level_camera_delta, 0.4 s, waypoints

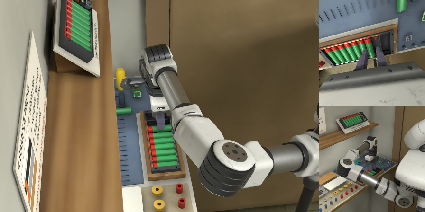R 0 971 984, 3 100 5, -11 -4 99, 24. Camera 1021, 0 68 73, 100 0 0

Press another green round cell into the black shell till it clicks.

R499505510503500505500
